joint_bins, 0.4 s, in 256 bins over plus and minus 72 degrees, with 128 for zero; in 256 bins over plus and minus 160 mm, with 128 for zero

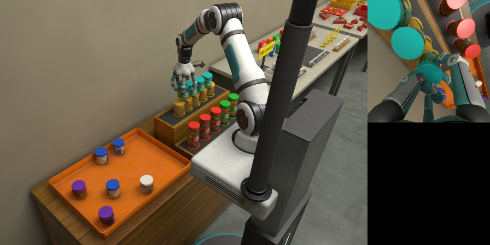R joints 27 45 83 0 51 -121, 614 -283 299, 0 0 -100, -7 100 0, 49, tips 0 28 100, 33 -12 148, 20 28 148, -21 28 148, -34 -12 148. Torso joints 781. Base. Camera -273 795 1141, 50 -62 -61, -76 -65 4

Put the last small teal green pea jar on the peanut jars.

128 130 127 128 127 128 55 128 128 128 128 128 128 128 128 128 128 128 128 128 128 128 128 128 128 128
